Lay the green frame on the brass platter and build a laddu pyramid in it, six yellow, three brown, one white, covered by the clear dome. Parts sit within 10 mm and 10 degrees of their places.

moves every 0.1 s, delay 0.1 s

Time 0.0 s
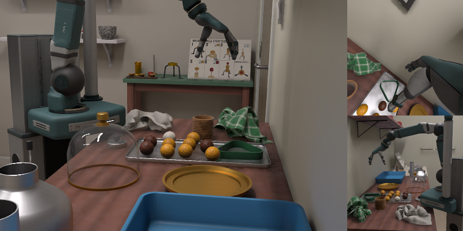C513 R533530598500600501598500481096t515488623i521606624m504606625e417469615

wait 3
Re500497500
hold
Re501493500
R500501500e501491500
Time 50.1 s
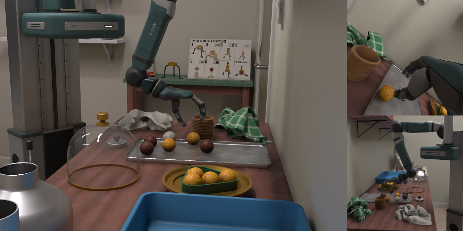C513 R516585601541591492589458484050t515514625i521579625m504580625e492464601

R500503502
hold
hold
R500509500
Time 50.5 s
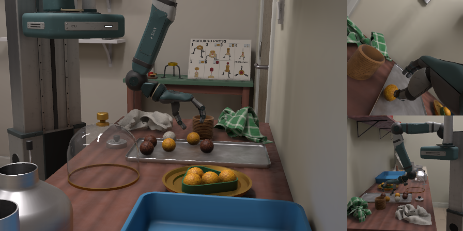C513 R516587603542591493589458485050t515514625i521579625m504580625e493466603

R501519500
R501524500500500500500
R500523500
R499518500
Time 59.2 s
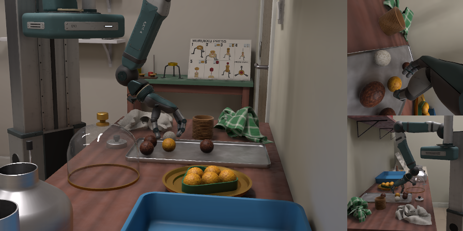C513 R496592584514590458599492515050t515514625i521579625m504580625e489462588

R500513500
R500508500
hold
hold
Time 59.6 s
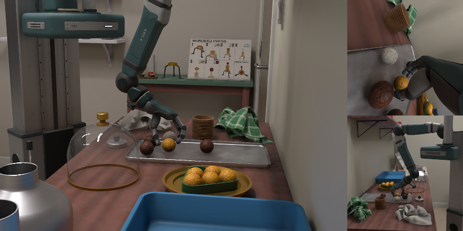C513 R496598584514590458599492515050t515514625i521579625m504580625e489468588

hold
R500500500t500505500i500495500m500495500
hold
Rt500505500i500495500m500495500
Rt500505500i500495500m500495500
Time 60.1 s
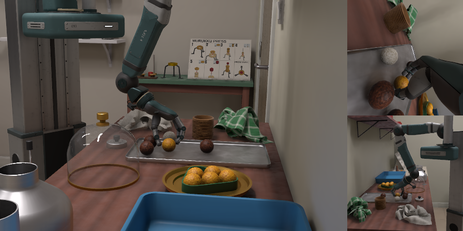C513 R496598584514590458599492515042t515518625i521575625m504575625e489469588

Rt500505500i500495500m500495500
Rt500500499i500498500m500495500
Rt500504499m500499499
Rt500508498i500497499m501499499
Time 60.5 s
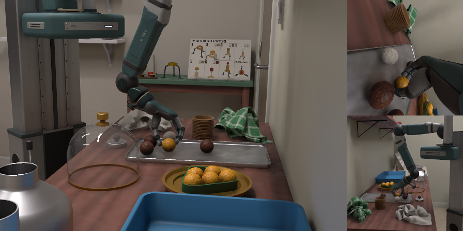C513 R496598584514590458599492515038t516518625i521572626m504572626e489468588

Rt500510499i499496499
Ri499495499m500497499
R500495500
R500486499m500496499
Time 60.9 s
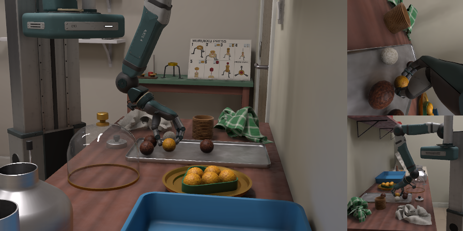C513 R496598584513590458599492515036t516521624i521572625m504573625e489469588

R503478492500502500500i500495499
R506474479500505500500
R510475466499507500500
R514479457499509500500
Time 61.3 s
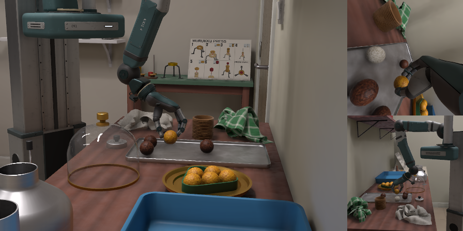C513 R497591580512590458599492512036t516521625i521572625m504572625e487460586

R516484452499509500500
R516488450499509500500
R515490448498508500500
R515492448498508500500
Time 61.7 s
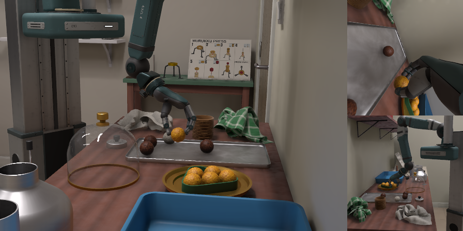C513 R504584559506589455600492498036t516521625i521571625m504572625e481450577

R515494448498507501500
R515496449498506501500
R516498448498506500500
R516501449499506500500
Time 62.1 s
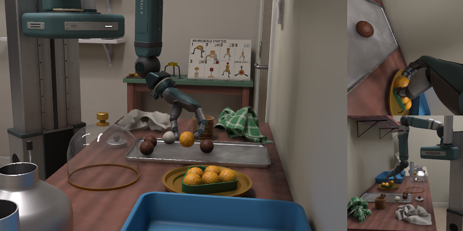C513 R510581538501588452599493489036t516521625i521571625m504572625e475447569

R514505452499505500500
R512508458499504500500
R509511470499503500500
R505514485
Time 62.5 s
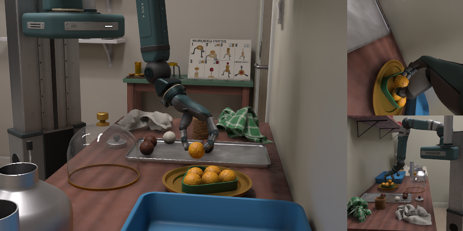C513 R515583521497587452598493483036t516521625i521571625m504572625e471452562

R501512495
R500506499
hold
hold
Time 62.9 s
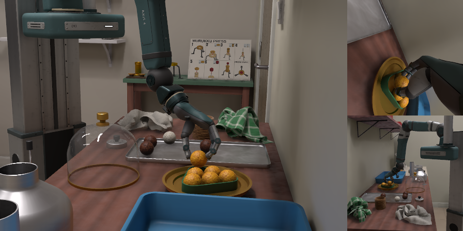C513 R517588517497587451598493481036t516521625i521571625m504572625e471457561

R500505501
R500510500
R500513500
R499513500
R500509500
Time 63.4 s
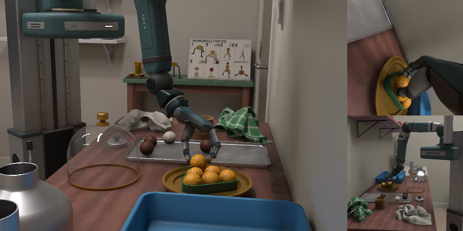C513 R517591517497587451598493481036t516521625i521571625m504572625e472460560

R500506500
R500502500
hold
hold
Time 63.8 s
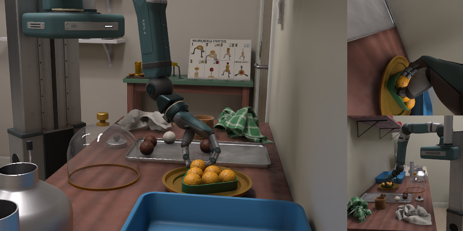C513 R517594517497587451598493481036t516521625i521571625m504572625e472463560

R500500500t500504500i500498500m500499500
R500501500t499500500i500499500m500499500
R500500500t500498500i500502500m500502500
R500497500t500496500i500505500m500504500
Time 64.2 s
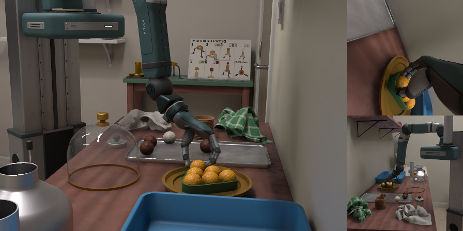C513 R517594517497587451598493481037t515520625i521572625m504572625e472463560

R500488501t500494500i500508500m500507500
R501479504i500506500
R502474516501499498500t500497500i500503500
R504473531502498496500
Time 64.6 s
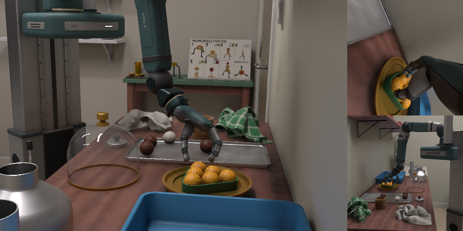C513 R517588518498587451598493482050t515514625i521579625m504579626e472459561

R505479544504499493500
R506485552506501489500
R506491554509503486500
R506495552510504484500
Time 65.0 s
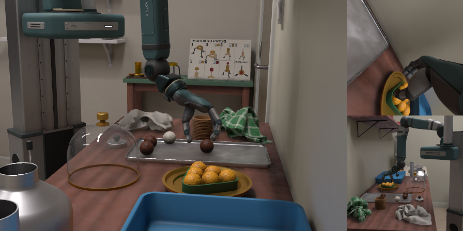C513 R519580537508590457597482481050t515514625i521579625m504580626e475450568

R506498550511504484500
R506501550512503484500
R507503552512501485500
R507505553512499486500
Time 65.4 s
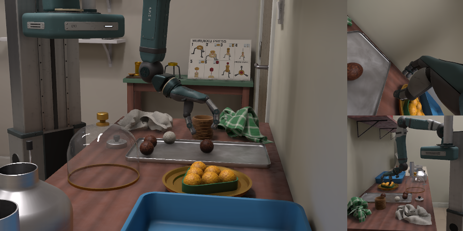C513 R522580558527592471589465472050t515514625i521579625m504580626e481452576

R507509552511497489500
R506512547508496492500
R504515534505496496500
R503515519502497498500
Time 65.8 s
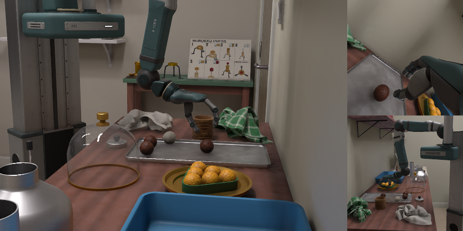C513 R525583578541590484585456470050t515514625i521579625m504580626e487460586

R502510508
hold
hold
hold
R500509500
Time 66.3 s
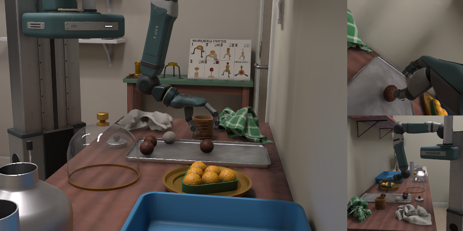C513 R526587581542590486585456471050t515514625i521579625m504580626e489464589

R500519500
R499524500
R499523500
R499518500
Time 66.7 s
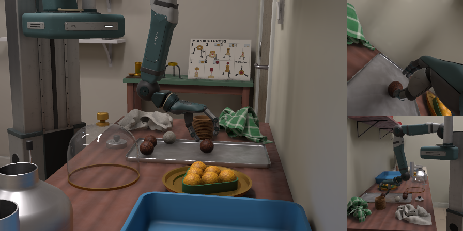C513 R526593581542590486585456472050t515514625i521579625m504580626e489471589

R500511500
R500505500
hold
hold
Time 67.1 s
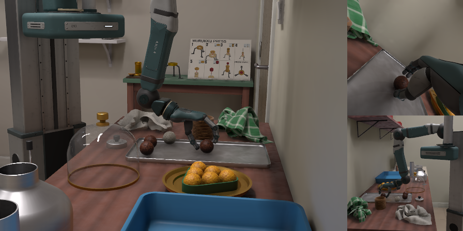C513 R526598581542590486585456472050t515514625i521579625m504580626e489476589

hold
Rt500507500i500495500m500495500
hold
Ri500495500m500495500
Rt500505500i500495500m500495500
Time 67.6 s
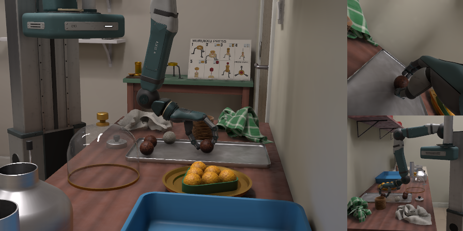C513 R526598581542590486585456472041t515519625i521575625m504575625e489476589

Rt500505500i500495500m500495500
Rt500500499i500495500m500499500
Rt500504498i500499499m500499499
Rt500509498i500497499m500498499
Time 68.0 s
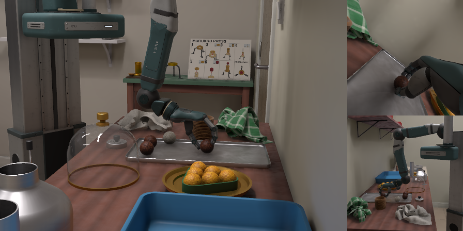C513 R526598581542590486585456472038t515520625i521571626m504573626e489476589

R500495499t501510498
R500484498m500497499
R500475489500503500500i500496499
R500470474500506500500t500507499
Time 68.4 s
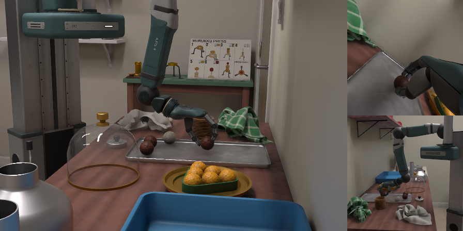C513 R526594580542590486585456471036t516522624i521572625m504573625e489473589

R500471459500509500500
R501474449500511500500
R500478445500511500500
R500481443500511500500
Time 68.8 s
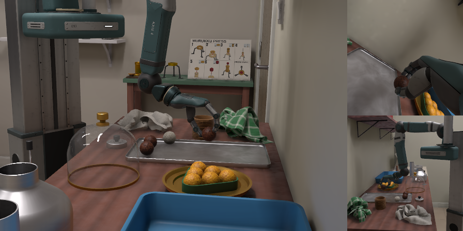C513 R526583563540590481581456460035t515522624i522572625m504573625e485461581

R500484442500511500500
R500486442500510500500
R500488441500510500500
R500489440500510500500
